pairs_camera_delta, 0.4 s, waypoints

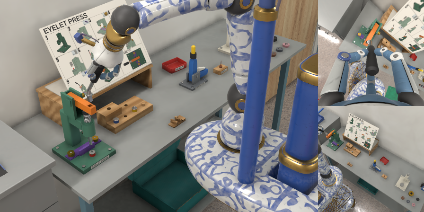R -184 -98 1307, -39 47 79, 62 -50 61, 17, tips 0 -16 146, 15 9 147, -15 8 146. Base. Camera 1033, -2 -83 -56

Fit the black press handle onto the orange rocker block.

position x=+0 y=+2 z=+1 rotation rx=-0.1 ry=+0.0 rz=+0.0 grip=-14 thumb thumb_x=+0 thumb_y=+21 thumb_z=-12 index index_x=-29 index_y=-18 index_z=-21 middle middle_x=+26 middle_y=-14 middle_z=-18 | base forward=+0 left=+0 turn_left=+0.0
